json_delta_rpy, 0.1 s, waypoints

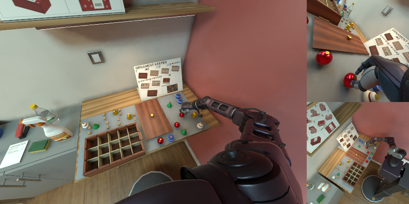R 451 -386 63, 5 4 -100, 76 65 7, 8, tips 12 24 105, 13 54 105, 5 36 62, -8 34 55, -18 33 50. Base. Head -20 50. Camera 123 -30 704, 60 -22 -77, -34 -94 0

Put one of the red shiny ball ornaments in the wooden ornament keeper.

{"arm": {"position": {"x": 0.2, "y": 0.1, "z": -1.3}, "rotation": {"roll": -0.1, "pitch": -0.1, "yaw": 0.0}, "grip": 0.08, "thumb": {"thumb_x": 0.1, "thumb_y": 2.8, "thumb_z": 0.0}, "index": {"index_x": -0.1, "index_y": -1.9, "index_z": 0.5}, "middle": {"middle_x": 0.0, "middle_y": 0.0, "middle_z": -0.1}, "ring": {"ring_x": 0.0, "ring_y": -0.1, "ring_z": 0.0}, "little": {"little_x": 0.2, "little_y": 0.1, "little_z": 0.0}}, "base": {"forward": 0.1, "left": 0.0, "turn_left": 0.0}, "head": {"pan": 0.4, "tilt": 0.0}}
